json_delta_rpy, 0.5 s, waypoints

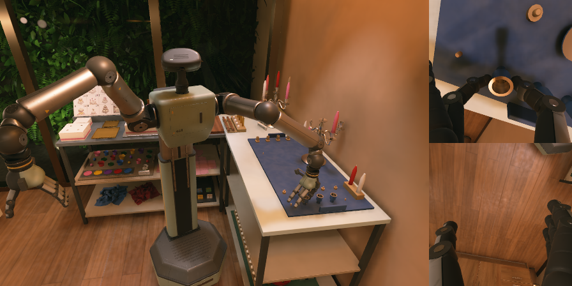R 439 -632 360, 0 0 -100, 0 100 0, 126, tips 0 -75 145, 23 74 147, 0 74 147, -23 74 147. L 546 457 50, 0 -2 -100, -3 100 -2, 26, tips 0 24 145, 23 -95 135, 0 -20 146, -23 -95 135. Base. Camera 1221 -414 914, -78 40 -48, 45 89 1

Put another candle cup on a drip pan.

{"right": {"position": {"x": -0.1, "y": -0.1, "z": -0.1}, "rotation": {"roll": 0.0, "pitch": -0.1, "yaw": 0.0}}, "left": {"position": {"x": -11.0, "y": 8.2, "z": 50.9}, "grip": 0.09, "thumb": {"thumb_x": 0.0, "thumb_y": -10.1, "thumb_z": -3.4}, "index": {"index_x": 0.0, "index_y": 10.6, "index_z": 7.3}, "middle": {"middle_x": 0.0, "middle_y": 16.7, "middle_z": -5.8}, "ring": {"ring_x": 0.0, "ring_y": 13.9, "ring_z": 8.3}}}
